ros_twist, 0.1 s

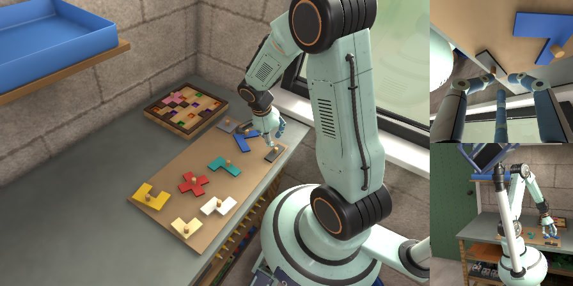R -318 -260 76, -34 25 -91, -89 -41 22, 28, tips 0 -22 147, 19 11 146, -19 11 146. Base. Camera 430 -88 737, -64 -33 -69, -51 86 7

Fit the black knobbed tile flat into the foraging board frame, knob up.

twist: {linear: {x: 0.009, y: 0.050, z: -0.041}, angular: {x: 0.00, y: 0.00, z: 0.00}}
gripper: {position: 0.028}
thumb: {thumb_x: 0.000, thumb_y: 0.000, thumb_z: 0.000}
index: {index_x: 0.000, index_y: 0.000, index_z: 0.000}
middle: {middle_x: 0.000, middle_y: 0.000, middle_z: 0.000}
cmd_vel: {linear: {x: 0.000, y: 0.000}, angular: {z: 0.00}}
